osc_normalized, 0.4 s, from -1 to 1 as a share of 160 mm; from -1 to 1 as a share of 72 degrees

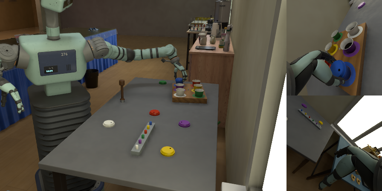R 511 -236 215, 0 0 -100, 82 57 0, 81, tips 13 -10 103, 18 89 104, 3 90 105. L 129 774 78, 0 0 -100, -94 -35 0, 51, tips 11 -9 104, 20 -73 105, 6 -72 105. Base. Camera 1475 -204 575, -83 43 -35, 46 89 0

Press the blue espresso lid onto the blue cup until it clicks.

[-0.001, -0.009, -0.002, 0.000, 0.000, 0.000, -1.00, 0.000, 0.000, 0.000, 0.000, 0.000, 0.000, 0.000, 0.000, 0.000, -0.005, -0.006, -0.055, 0.002, -0.001, 0.000, 0.09, 0.000, 0.000, 0.000, 0.000, 0.000, 0.000, 0.000, 0.000, 0.000, 0.000, 0.000, 0.000]
